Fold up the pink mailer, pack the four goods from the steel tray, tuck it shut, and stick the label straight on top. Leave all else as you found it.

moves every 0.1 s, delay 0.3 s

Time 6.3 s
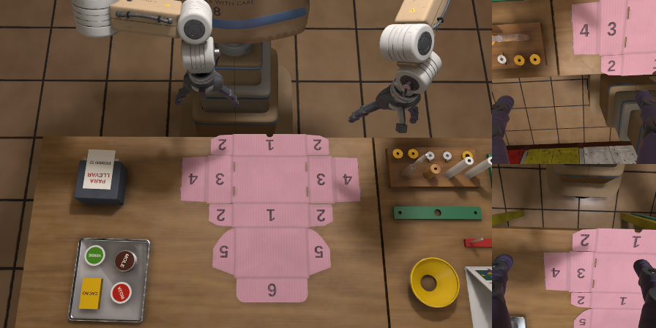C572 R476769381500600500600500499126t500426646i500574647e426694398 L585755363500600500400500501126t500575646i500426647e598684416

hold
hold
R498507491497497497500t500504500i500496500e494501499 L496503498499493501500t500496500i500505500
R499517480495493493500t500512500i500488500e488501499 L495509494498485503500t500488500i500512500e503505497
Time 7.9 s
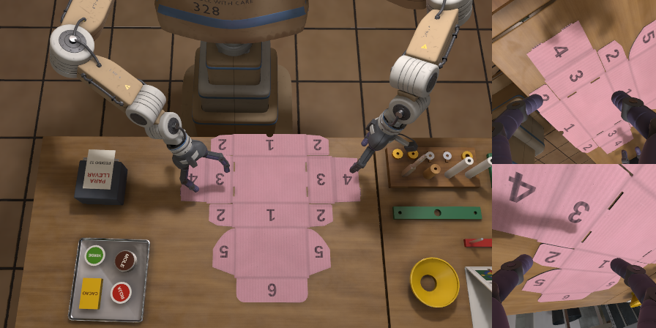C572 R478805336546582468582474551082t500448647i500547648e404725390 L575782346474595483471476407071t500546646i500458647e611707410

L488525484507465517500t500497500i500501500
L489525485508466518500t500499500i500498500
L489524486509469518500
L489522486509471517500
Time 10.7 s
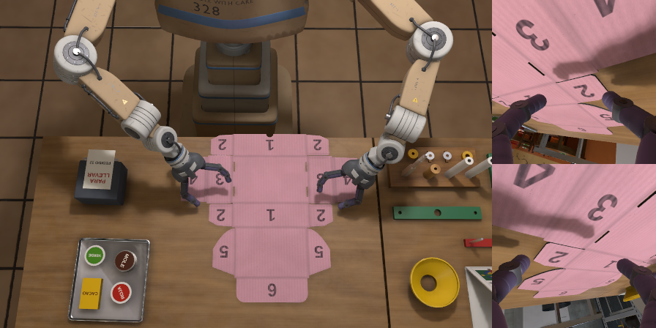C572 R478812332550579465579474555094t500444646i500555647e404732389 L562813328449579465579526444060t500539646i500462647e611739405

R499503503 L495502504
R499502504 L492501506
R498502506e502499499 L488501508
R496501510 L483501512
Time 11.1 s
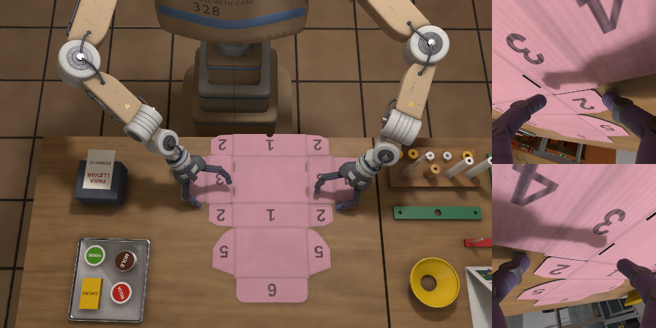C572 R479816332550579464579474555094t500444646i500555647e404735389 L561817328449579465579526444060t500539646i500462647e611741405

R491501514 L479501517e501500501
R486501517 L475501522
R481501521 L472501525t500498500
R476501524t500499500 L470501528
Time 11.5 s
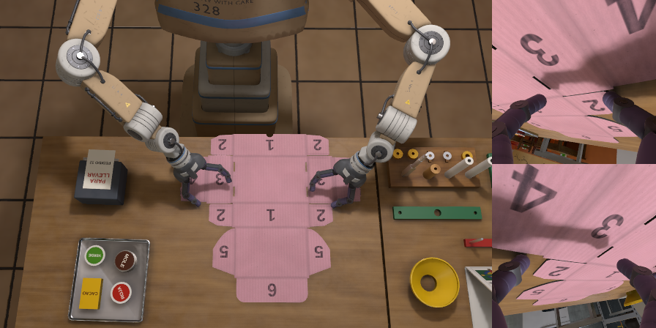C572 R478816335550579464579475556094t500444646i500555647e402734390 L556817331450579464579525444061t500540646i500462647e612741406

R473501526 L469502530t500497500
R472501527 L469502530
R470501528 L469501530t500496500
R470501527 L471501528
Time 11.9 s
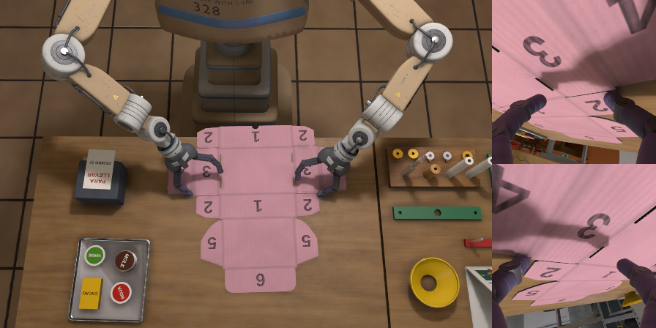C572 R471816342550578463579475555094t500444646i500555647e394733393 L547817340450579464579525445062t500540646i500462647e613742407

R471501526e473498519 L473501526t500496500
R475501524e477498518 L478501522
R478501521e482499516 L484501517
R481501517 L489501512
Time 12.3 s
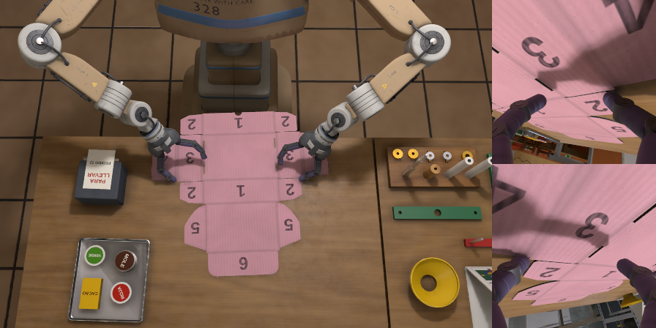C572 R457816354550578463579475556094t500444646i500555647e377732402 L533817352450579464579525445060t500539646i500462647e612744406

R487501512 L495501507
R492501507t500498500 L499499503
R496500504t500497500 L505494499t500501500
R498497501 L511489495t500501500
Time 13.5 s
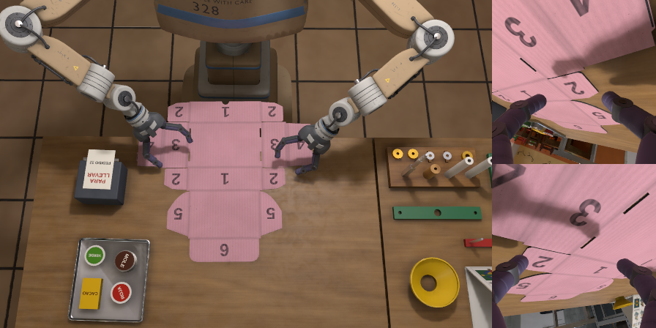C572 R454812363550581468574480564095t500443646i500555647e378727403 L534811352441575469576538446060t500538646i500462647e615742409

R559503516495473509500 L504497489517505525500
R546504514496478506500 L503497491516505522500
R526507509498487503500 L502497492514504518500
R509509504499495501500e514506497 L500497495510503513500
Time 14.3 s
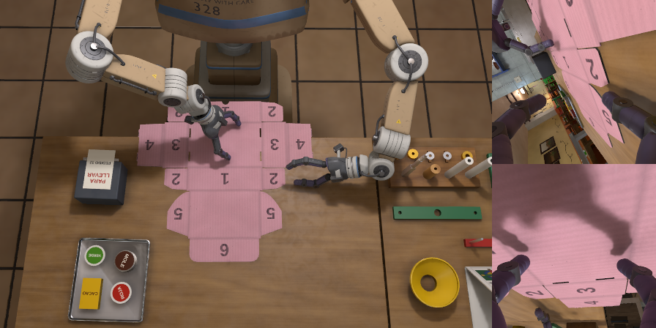C572 R493818373545588488526500597094t500444646i500555647e415726388 L537809343406533500531590469060t500538646i500462647e599754399

R499500504486500500500
R499500504486501500500i500501500
R499500504487501500500
R499501503489500500500
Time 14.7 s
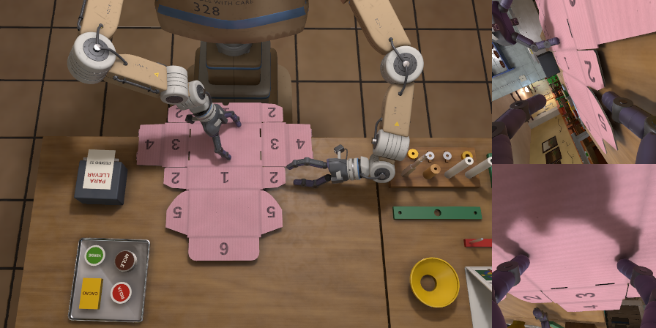C572 R493819374545587479526509596094t500444646i500555647e415726388 L537808343405532500531590469060t500538646i500462647e600754399

R499501502 L499498501
Rt500500501
hold
hold
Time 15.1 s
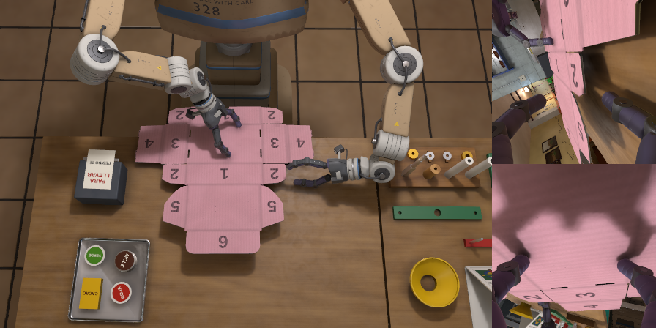C572 R493818374546581463526527593095t500444646i500555646e417727387 L537809343405532500531590469060t500538646i500462647e599754399

L490498501
Rt500501500i500502501 L480498501
L473498501500499500500
L470498501
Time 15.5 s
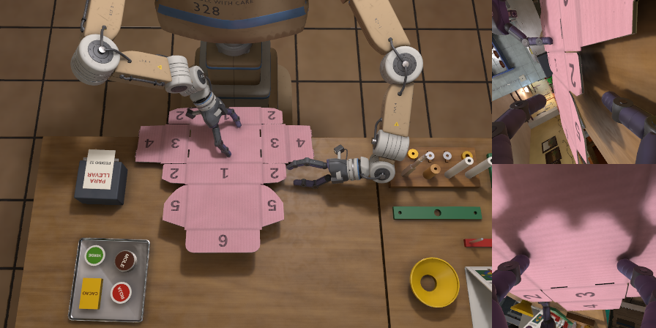C572 R493818375546581463526527593095t500443647i500555646e417727387 L537809343405532500531590469060t500538646i500462647e599754399

L468498501
Ri500502500 L468498502
L468498502
R499502500 L471498501
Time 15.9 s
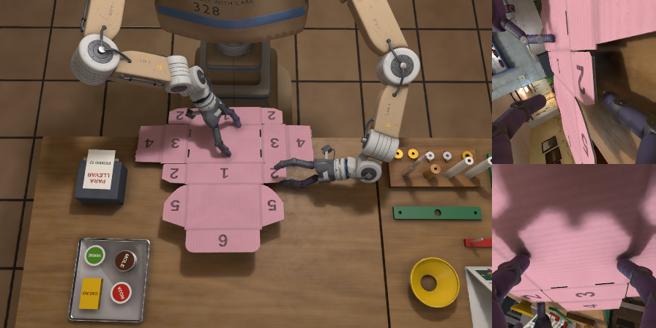C572 R493818375546581463526527593095t500444646i500555647e416727387 L527808343405532500531590469060t500538646i500462647e597756399

R499502497506500501500 L481499501
R498503495512500501500t500501499i500502500 L490499501
R498503494516500500500i500502500 L496499502
R498504495517500500500 L497498502
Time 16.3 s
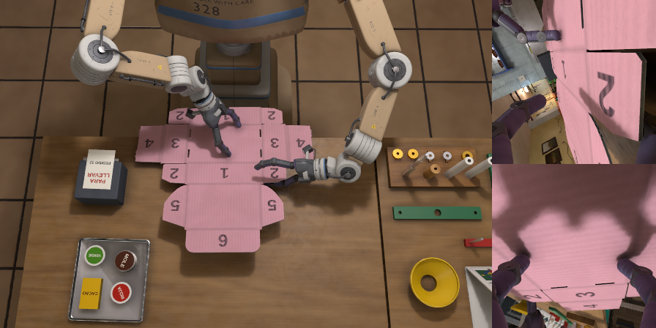C572 R493818374546581464526526593095t500444646i500555647e416727388 L512808343405532500531590469060t500538646i500462647e592758397

R498504497514500500500
R498505499510500500500t500499501i500499500 L498497503497501500500t500495500
R498507500507500500500i500498500e503505499 L499498509484505500500t500493500
R498508501t500498501e503507499 L499499515470509499500t500491500
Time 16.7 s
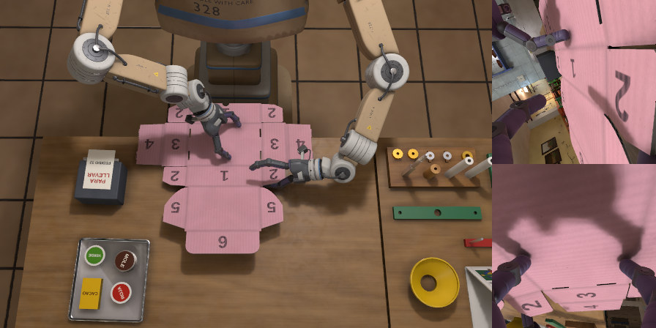C572 R492819372545588484525505597095t500445645i500558647e414727388 L511809343405533500531590469065t500544646i500462647e591758397

R499509501503500500500e503508499 L498498519464510497500t500490499
Rt500498501i500497500e503508499 L496497521464509494500t500489499
L495499521465510492500t500489499
Ri500497501 L494501521464511491500t500489499
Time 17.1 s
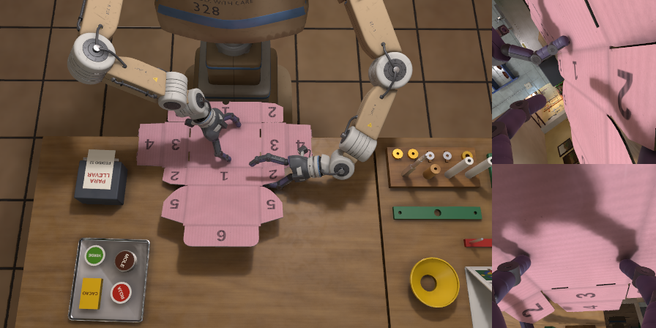C572 R492819372545588489525500597096t500445645i500557646e415726388 L511809345406533498529580448066t500544646i500462647e595758398

L495504519465512490500t500490500
Rt500498501i500496501 L496506518465514490500t500491500
Ri500496501 L496508515464517491500t500492500
Rt500497501 L495510513467518492500
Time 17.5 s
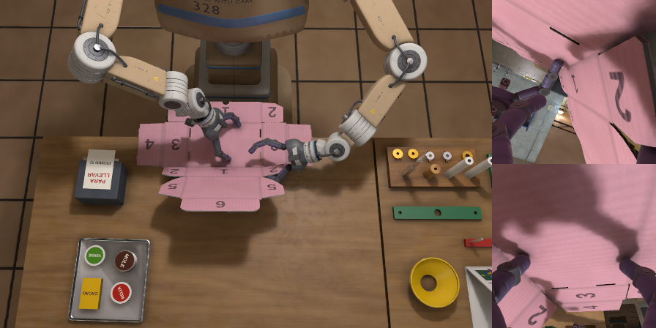C572 R492819372545588488526500597096t500445646i500557646e415726388 L510810354410542491525532409061t500539646i500462647e604753403

Ri500495501 L495510510471516493500
L497509507477512494500t500495499
Rt500497501i500495502 L499508506484509496500
L501507505491506498500
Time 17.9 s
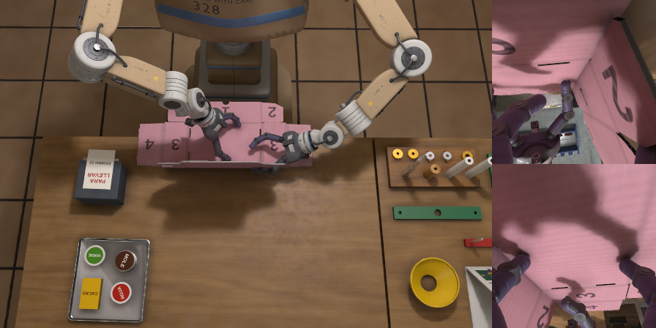C572 R492819372545588488526500597096t500445646i500557646e415726388 L509815358413549488503481402058t500536646i500462647e605752402

Ri500494502 L502506504494504499500t500495500
L503507503496503499500
Rt500501501i500495501 Lt500496500
Rt500506500i500490500 L502507502i500496501
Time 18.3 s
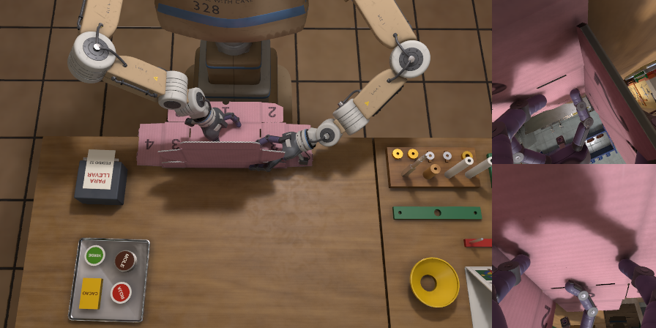C572 R492819372545588488526500597095t500444646i500556647e415726388 L509817359414549487491461408057t500537646i500464646e604752402

Rt500509500i500485500 Li500495501
Li500494501
R499509502503499500500t500505501i500490501 Li500493501
Rt500503501i500495501 L502509502t500496499i500492501
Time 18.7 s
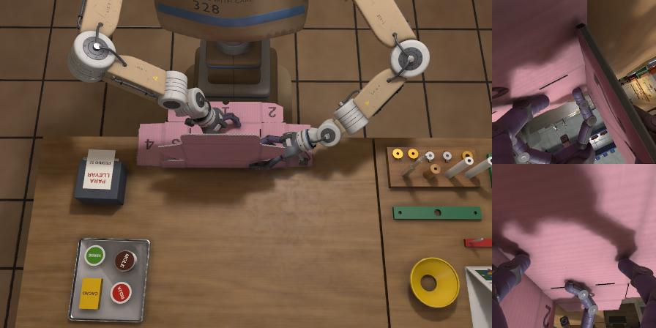C572 R492819372546588488526500597095t500445646i500557647e415727388 L509817360413549488490460409056t500538646i500466646e604752402

Rt500502501i500497501 L502510502
Rt500501501i500499501 Li500491502
Ri500500501 Lt500496500i500489502
Rt500500501
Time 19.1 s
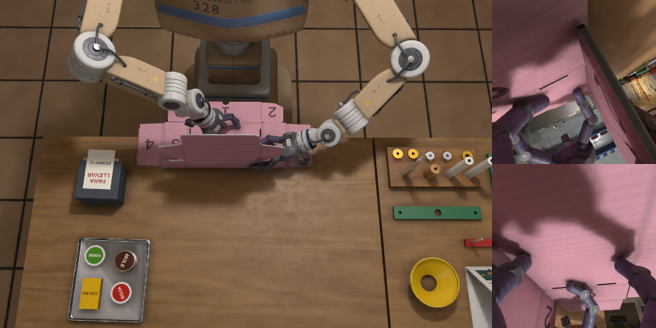C572 R492819372546588489526499597089t500446646i500552646e415727388 L509817360413548488490460409056t500538646i500466646e604752402

Ri500501500 Li500488502
R499508502i500502500 Li500487502
R498502502t500499500 L502511502i500486502
R498495502501500500500
R498488501499501500500 Li500485502
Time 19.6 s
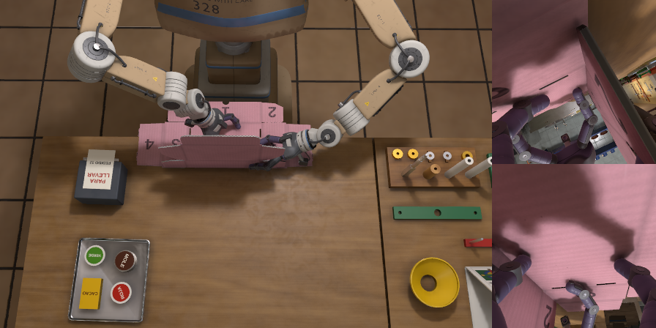C572 R492819372546588489526499597089t500446646i500552647e415727388 L509817360413548488490460409056t500539646i500466646e604752402

R496483502499501499500t500499500i500502500 Li500484502
R485484506500503497500i500502500
R484489505500503497500 Li500483502
L502512502i500482501
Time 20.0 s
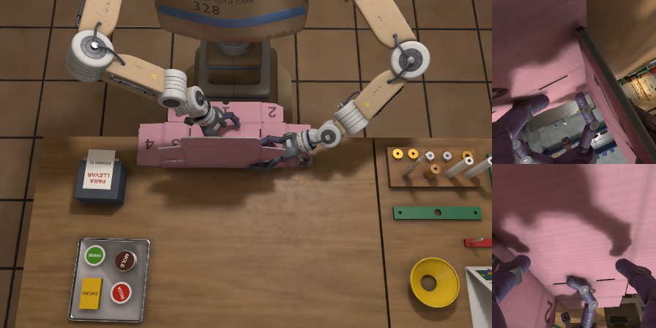C572 R492816372545588488526500596092t500445646i500553647e414725388 L509817359413548489490460409057t500538646i500465646e604752402

hold
Li500481501
R498498501 Lt500497500
R491497502500502498500 Li500480501
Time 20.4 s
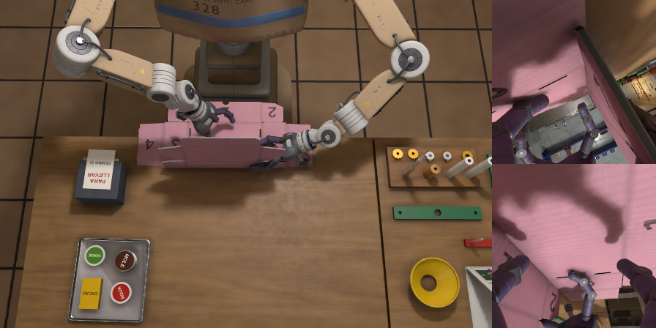C572 R488813373547587486529499596094t500444646i500555647e408723389 L509817359413548489490460409057t500538646i500465646e604752402

R479495504501505495500
R456492510503509491500 L502512503i500479501
R437490517505513486500
R431491522506515482500e410516561 Li500478500
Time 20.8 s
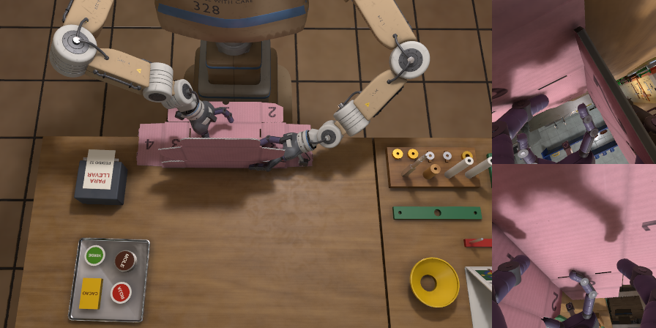C572 R484812374550585485532498595094t500444646i500555647e401723391 L509817359413548489490460409057t500538646i500465646e604752402

R435493524507515481500e420521576 L502512503497500497500i500477500
R447495524507515480500e438524580
R460500527508514478500e458525575 Lt500497499i500477500
R473508531508514474500e473525567 Li500476500
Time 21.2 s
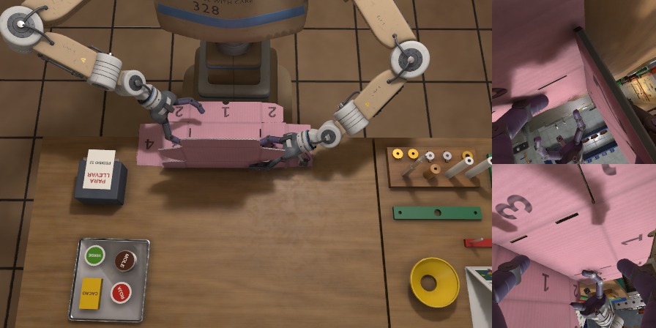C572 R459808381563575480547483586094t500444646i500555647e373727406 L509817359413548488490460409057t500538646i500465646e604752402

R481515535508514470500e486525552
R485520536507512467500e496525529
R488522535506510466500 Li500475500
R491523533505508469500 Li500474500
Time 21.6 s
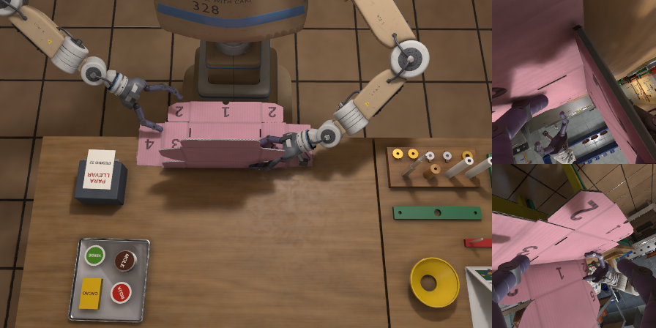C572 R443810395583548471552451569094t500444646i500555647e352740443 L509817359413549488490460409058t500538646i500464646e604752402

R495520530504505474500
R504512521503502483500 Li500474500
R514503509501501493500 Lt500498500i500473500
R528499502
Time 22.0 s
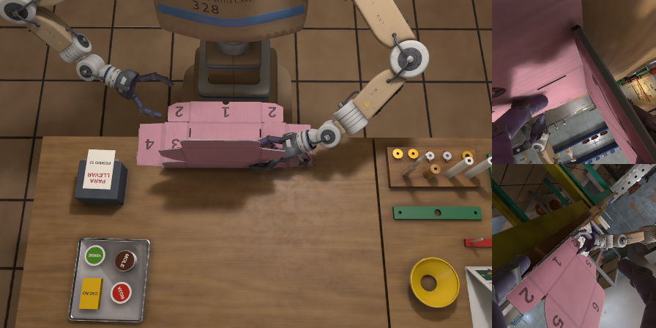C572 R439819408592511463532426559094t500444646i500555647e355757444 L509817359413549488490460409058t500538646i500464646e604752402

R541498500 Li500472500
R548497500
R549496500
R544495501 Li500471500
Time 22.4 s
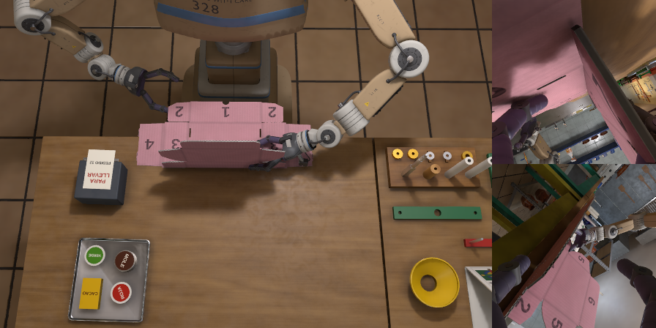C572 R447819410592505462528424558094t500444646i500555647e358762443 L509817359413549488490460409058t500539646i500464646e604752402

R534493501 Lt500497500
R522487500502500502500
R512480499503500504500 Li500471499
R506475497505500507500 Li500470499
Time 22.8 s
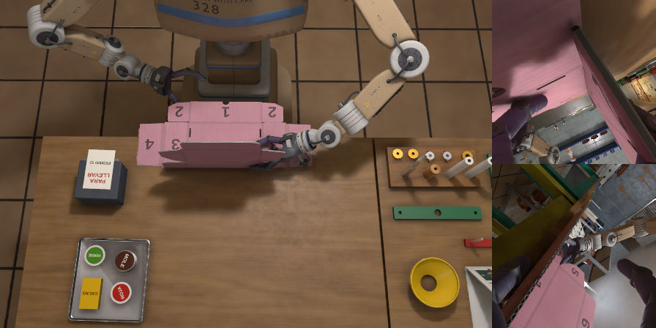C572 R468817410593505462528424558094t500444646i500555647e366772437 L509817359413549488490460409059t500539646i500463646e604752402

R504473493506500509500
R505472488507500510500
R505474483507500510500
R505478478506500510500t500503501 L503513504t500498500i500469499
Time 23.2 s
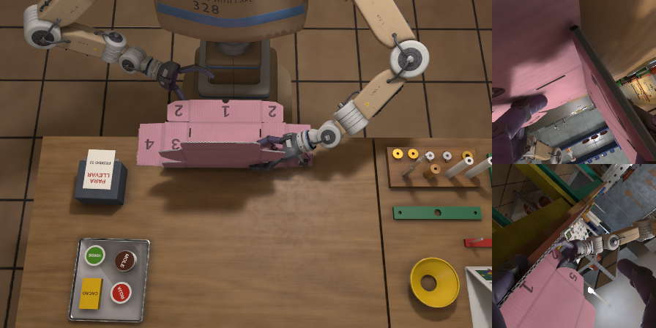C572 R472810409592514463534422553096t500442646i500555647e364768436 L509817359413548488490460409059t500538646i500463646e604752402

R505482474506500509500t500504501e502477476
R505487472507502508500t500506501e505478473 L503512505
R504492470508503506500e508479474
R504496471509503505500t500505501e509482476
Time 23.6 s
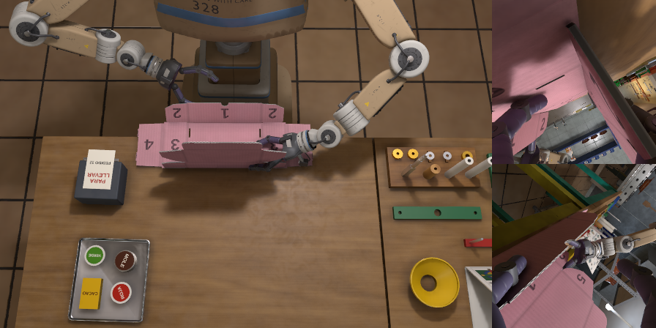C572 R473801401587534465547423543098t500440646i500555647e361755429 L509817359413548488490460409059t500539646i500463647e604752402

R504500473509503504500t500504501e510485478
R503503476508504503500e510489481 Lt500496500
R502505480506503502500 Li500469498
R501504487503502502500t500497500
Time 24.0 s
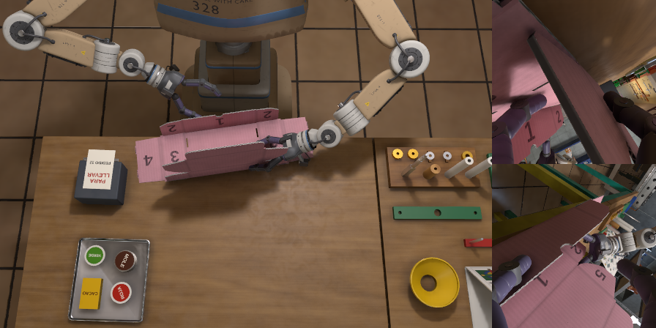C572 R475800390583546467555422529091t500448647i500555647e364747419 L509816359413548487491459409061t500540646i500463647e604752402

Rt500494500
R500501497t500492499
Rt500491499 Lt500495499i500469497
Rt500491499
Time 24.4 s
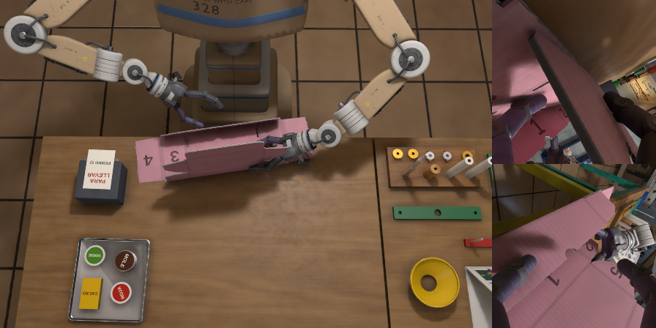C572 R475801385580550467558421523088t500451647i500555647e367745415 L509816359413548487491459409060t500539646i500463647e604752402

Rt500491499
R499500501499500499500t500490498 Li500468497
R498497509496498498500t500490498
R496496518492497498500
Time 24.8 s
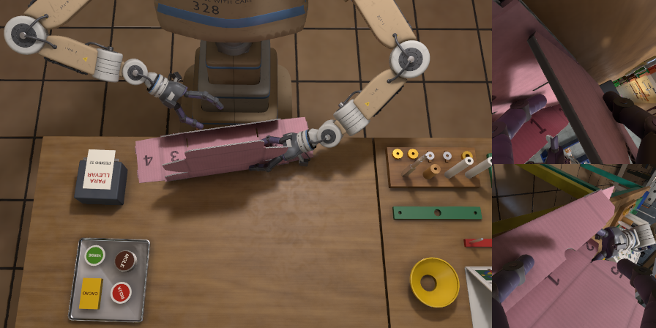C572 R475801385580550467558422523091t500448647i500555647e367745415 L509816359413548487491459409060t500539646i500462647e604752402

R493496525490496497500
R489498529489496495500
R479503531488497493500t500499500
R467506529490498493500t500502501
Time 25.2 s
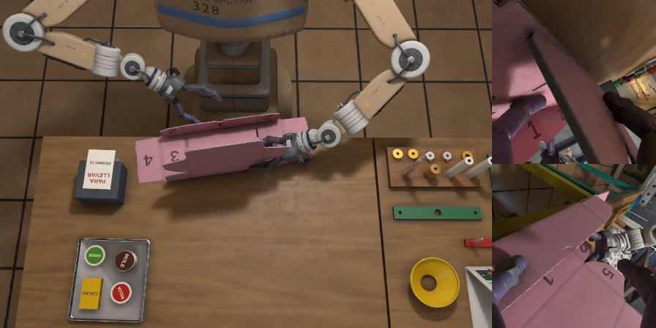C572 R473800392583544466554422532099t500439645i500555647e363748421 L509816359413548487491459409060t500539646i500462647e604752402

R454505519494498495500t500505501
R447502507t500505501 Lt500495500
R446500500
R453500496499499501500t500502500
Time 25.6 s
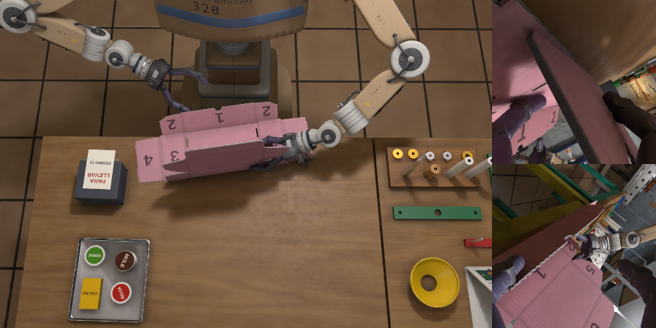C572 R463801402587533464547423544099t500439645i500555647e356750436 L509816359413548487491459409060t500539646i500462647e604752402

R471501491496497504500
R487503485492492507500
R493507477485486512500 Lt500496500
R495510470479480517500
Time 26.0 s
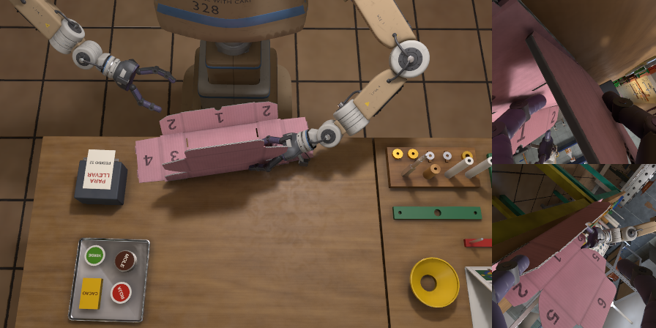C572 R440801401588532465547426548094t500444646i500555647e350738455 L509816359413548487491459409060t500538646i500462647e604752402

R496512466475475519500e508501458
R497512463473472519500
R498512463474471518500
R499512467476472515500
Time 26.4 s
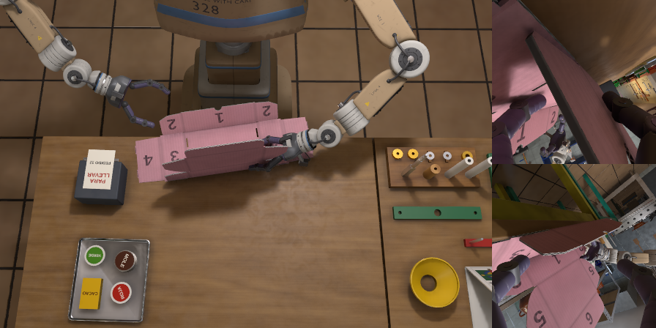C572 R437806389588543479541454579094t500444646i500555647e352740443 L509816359413548487491459409060t500538646i500462647e604752402

R499509472480475512500
R499506480486482508500
R500502490493491504500
R501500498497497502500
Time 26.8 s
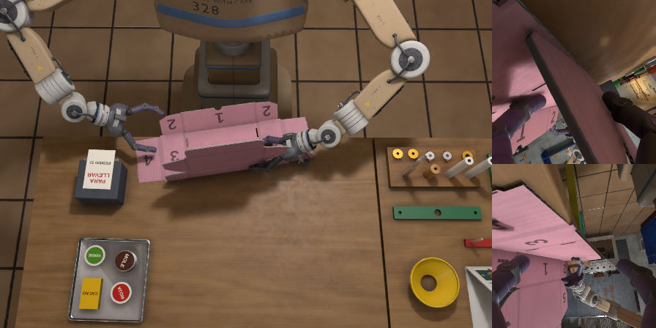C572 R436812374582557497508493599094t500444646i500555647e360738422 L509816359413548487491459409060t500538646i500462647e605752402

R501499501 Lt500497499
hold
hold
hold
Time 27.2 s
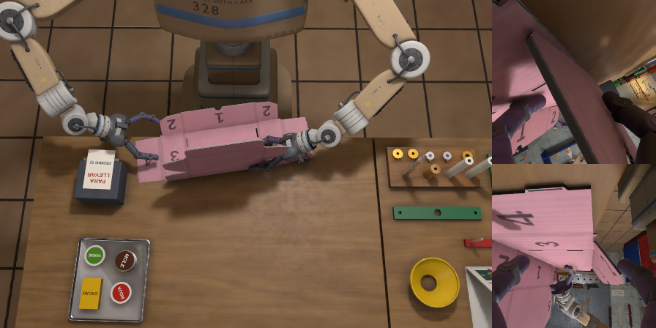C572 R436813372580560500500500600095t500444646i500556647e363738418 L509816359413548487491459409060t500539646i500462647e605752402

R502499501
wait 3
Rt500496500i500504500
Rt500482497i500518497
Rt500469491i500534490 Lt500497500
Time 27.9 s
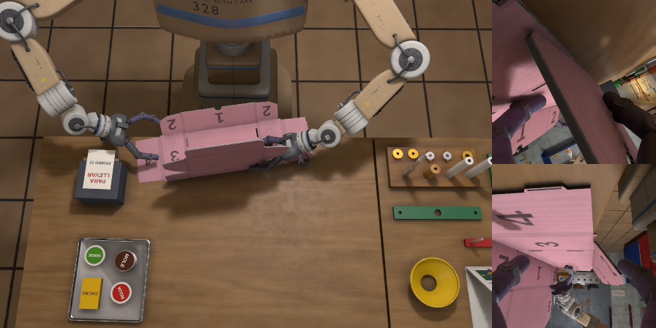C572 R436813372580560500500500600095t500444646i500556647e363738418 L509816359413548487491459409060t500538646i500462647e605752402

Rt500463483i500539484
Rt500473484i500529484
hold
Rt500493494i500506495
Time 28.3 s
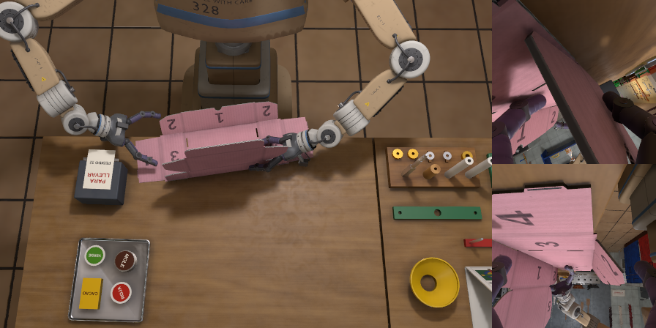C572 R436813372580560500500500600126t500413637i500587639e363738418 L509816359413548487491459409060t500539646i500462647e605752402

hold
Rt500498498 Lt500496500i500468497
hold
Rt500499499 L503513505
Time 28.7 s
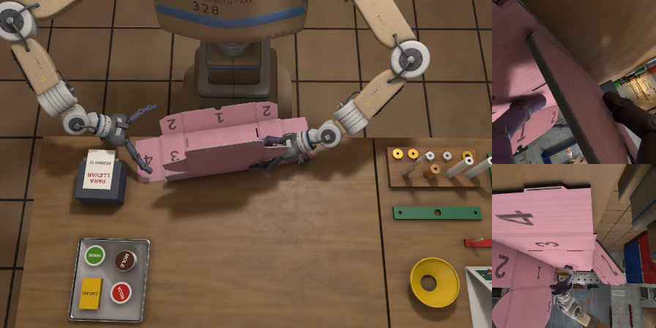C572 R436813372580560500500500600126t500400628i500601630e363738418 L509816359413548487491459409060t500539646i500462647e605752402

L503514504
hold
Lt500497500
Li500469497
hold
R501497502501501499500t500506505i500493504
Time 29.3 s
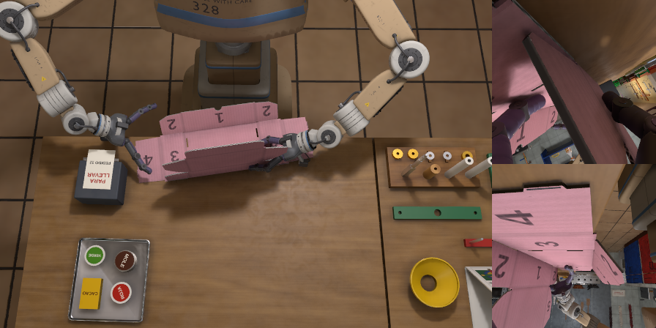C572 R436813372580560500500500600126t500399627i500601629e363738418 L509816358413548488491460409060t500538646i500461646e604752402

R501488512507506496500t500512510i500487509 L503514505
R502477523514512493500t500512510i500487509
R501473530519516490500t500512509i500489507 Lt500497500i500470498
R500475532522517488500t500512509i500489507
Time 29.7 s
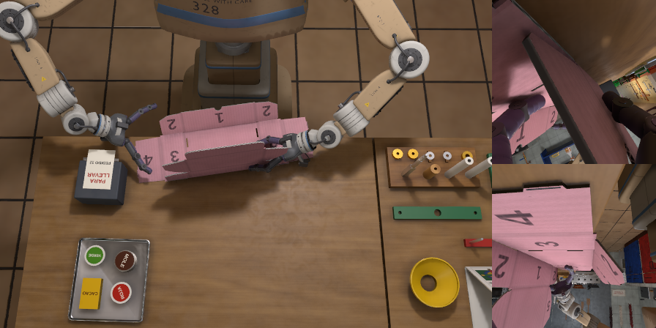C572 R436812373581559500502498600126t500402629i500597632e361738421 L509816358413548488491460409061t500538646i500461646e604752402

R498486530520514488500t500512508i500486508
R498497525517511488500t500511505i500487506
R497504523515510488500t500511503i500488504
R497507523515509488500i500490501 Li500471498
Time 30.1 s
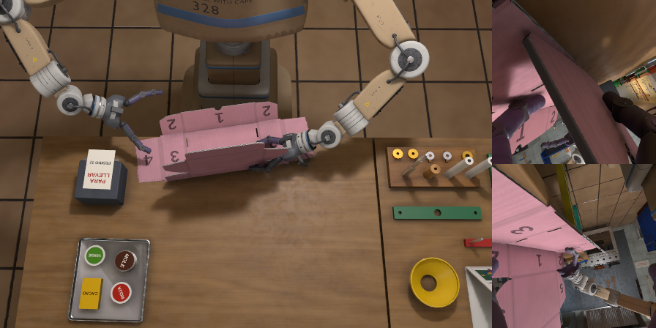C572 R437803383587549496520472594126t500416641i500585640e355738433 L509816358413548488491460409061t500539646i500461646e604752402

R497509522514508488500t500504500i500487500
R498509519512507489500t500503500i500488500
R499507514509505491500t500509500i500495500
R500505510506503494500t500510500i500495500 Li500471499
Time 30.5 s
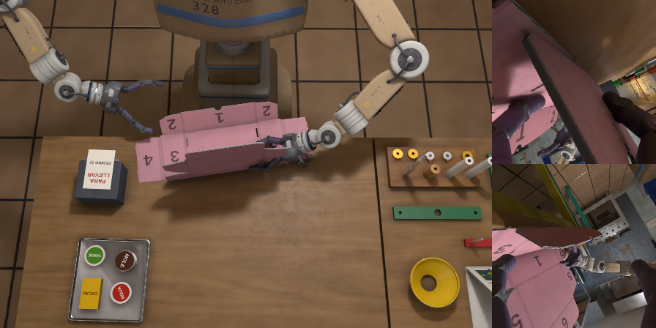C572 R435803394593535492527447580122t500430646i500569647e352740443 L509816358413548488491460409061t500539646i500461646e604752402

R507503507503502497500t500509499
R518500505501501499500t500499501i500492501
R535498505t500509502i500477500 Lt500497499
R550498506t500501500i500501500e508511479 Li500472499
